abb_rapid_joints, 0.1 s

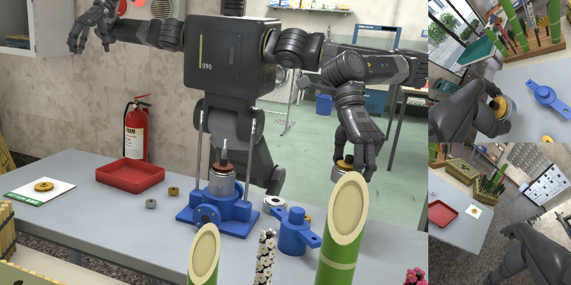R joints 115 97 -72 140 -86 91 -136, 290 -338 324, 0 0 -100, 100 0 0, 96, tips 15 -12 123, 21 106 124, 4 106 125, -13 107 122, -28 104 102. L joints 131 94 -130 119 52 -79 74, 391 502 166, 0 0 -100, -71 -71 0, 52, tips 15 -13 124, 24 -81 126, 6 -80 125, -10 -43 56, -22 -42 51. Torso joints 278. Base. Camera 1181 615 455, -83 -46 -31, -50 86 7
T_ROB_R: MoveAbsJ [114.9,96.5,-71.8,140.4,-86.4,90.7,-135.8], vmax, fine, tool0;
T_ROB_R: g_MoveTo 96.0;
T_ROB_R: Set_thumb [14.9,-12.0,123.1];
T_ROB_R: Set_index [21.1,105.6,124.2];
T_ROB_R: Set_middle [3.9,106.3,125.3];
T_ROB_R: Set_ring [-12.5,106.7,121.6];
T_ROB_R: Set_little [-28.2,104.4,102.2];
T_ROB_L: MoveAbsJ [131.5,93.9,-129.8,118.7,51.9,-78.7,74.2], vmax, fine, tool0;
T_ROB_L: g_MoveTo 52.2;
T_ROB_L: Set_thumb [15.5,-13.2,124.3];
T_ROB_L: Set_index [24.3,-81.0,125.6];
T_ROB_L: Set_middle [6.4,-79.7,125.3];
T_ROB_L: Set_ring [-10.0,-43.2,55.8];
T_ROB_L: Set_little [-21.9,-42.0,51.2];
Set_torso [278.0];
Set_base [0.0,0.0,0.0];

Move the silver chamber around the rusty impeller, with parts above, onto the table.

T_ROB_L: MoveAbsJ [124.1,92.1,-134.7,117.1,45.4,-69.3,81.2], vmax, fine, tool0;
T_ROB_L: g_MoveTo 37.6;
T_ROB_L: Set_thumb [17.5,-36.3,120.3];
T_ROB_L: Set_index [22.9,-69.3,123.6];
T_ROB_L: Set_middle [6.2,-69.6,123.0];
T_ROB_L: Set_ring [-10.1,-43.5,55.6];
T_ROB_L: Set_little [-21.4,-41.6,51.5];
Set_base [-0.1,0.0,0.0];
